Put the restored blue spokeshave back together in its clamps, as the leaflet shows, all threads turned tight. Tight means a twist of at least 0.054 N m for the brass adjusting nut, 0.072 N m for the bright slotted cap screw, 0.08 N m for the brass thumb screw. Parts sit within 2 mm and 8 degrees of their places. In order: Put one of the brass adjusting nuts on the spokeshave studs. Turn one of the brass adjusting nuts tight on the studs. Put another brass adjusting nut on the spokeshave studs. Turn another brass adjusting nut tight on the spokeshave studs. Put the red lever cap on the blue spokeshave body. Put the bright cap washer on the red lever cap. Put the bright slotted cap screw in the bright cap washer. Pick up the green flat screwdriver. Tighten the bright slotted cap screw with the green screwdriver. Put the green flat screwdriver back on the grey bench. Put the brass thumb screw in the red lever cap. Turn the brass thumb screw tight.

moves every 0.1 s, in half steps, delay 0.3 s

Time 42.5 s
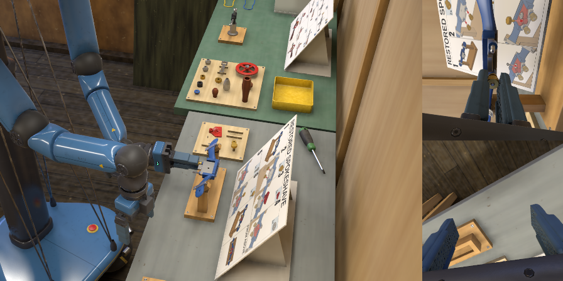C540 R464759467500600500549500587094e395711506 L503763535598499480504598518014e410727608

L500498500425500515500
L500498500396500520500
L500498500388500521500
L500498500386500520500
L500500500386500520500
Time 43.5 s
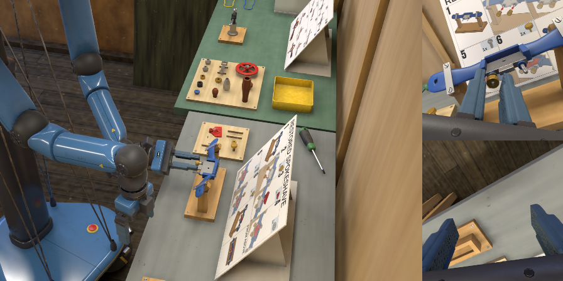C540 R464759467500600500549500587094e395711506 L502763535598499481483545412021e411726608

L498500501385500521500
L500500500385500521500
L500500500388500521500
L500500500388500521500
L500500500385500521500
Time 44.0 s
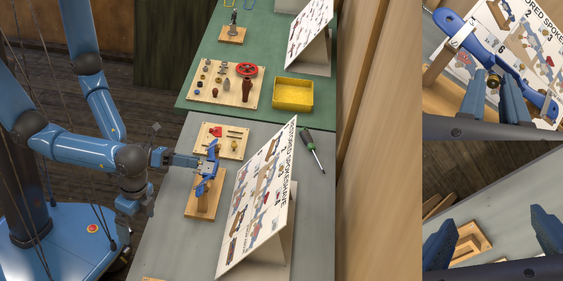C540 R464759467500600500549500587094e395711506 L502763535598500481484448416021e410726608

L500500500385500521500
L500500500388500521500
L498500501388500521500
L498500501385500521500
L500498500385500521500
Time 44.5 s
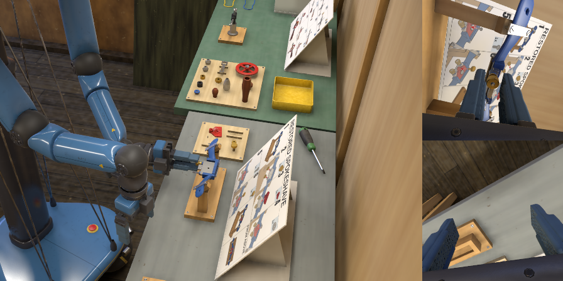C540 R464759467500600500549500587094e395711506 L502763535598500481504402521021e411726608

L500498500385500521500
L500500500386500520500
L500500500386502520500
L500498500385502521500
L500500500386500523500
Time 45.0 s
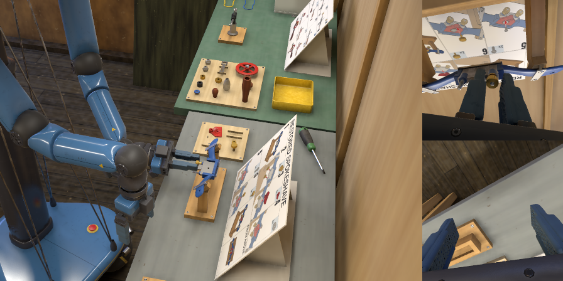C540 R464759467500600500549500587094e395711506 L502763535598500481519477595021e410727608

L500500500414500516500
L500498500459500506500
hold
hold
hold
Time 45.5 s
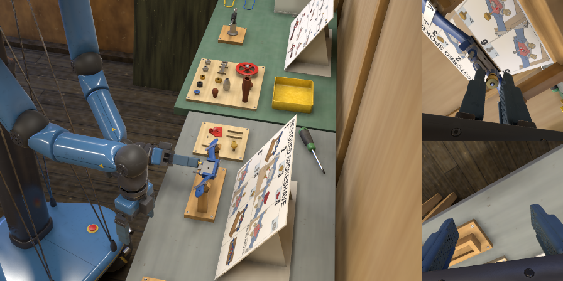C540 R464759467500600500549500587094e395711506 L502763535598500480514572568021e410727608

L498500501500500500489
hold
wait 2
L500500500
hold
L500500500526500495495
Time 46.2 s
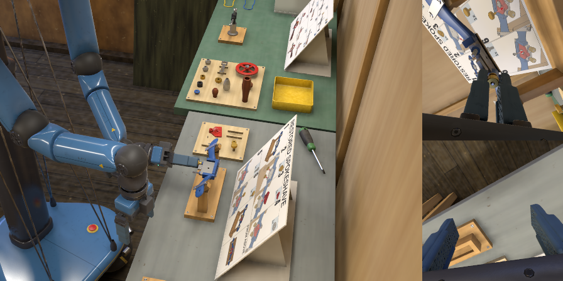C540 R464759467500600500549500587094e395711506 L502763535598500480513575565015e410727608

L500500500573500487500
L500500500605500482504
L500500500614500480500
L500500500614500480500
L500500500615500479500
L500500500614500477500
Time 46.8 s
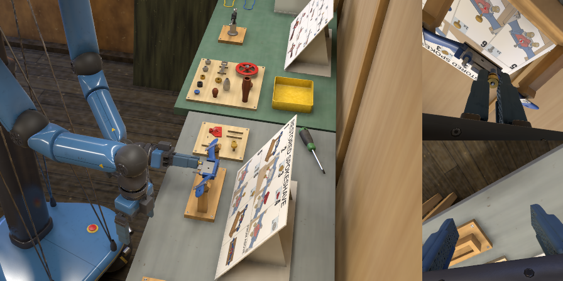C540 R464759467500600500549500587094e395711506 L502763535598500480518545587014e410727608

L501500502612500479500
L501500502614498480500
L501500502615498479500
L501500502614500477500
L501500502614500477500
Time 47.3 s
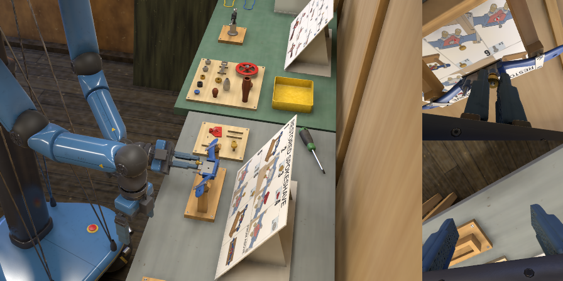C540 R464759467500600500549500587094e395711506 L502763534598500480516439578014e410727608

L501500502615498479500
L501500502615498479500
L501500502612500479500
L501500502612500479500
L501500502615500479500
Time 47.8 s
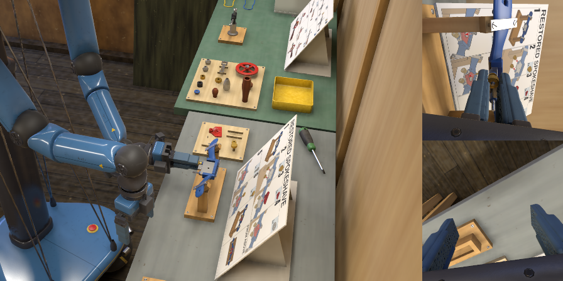C540 R464759467500600500549500587094e395711506 L502763534598500481494405469014e411726608

L501498502615500479500
L501498502614500477500
L500498500614500477500
L500498500614500477500
L500498500612500479500
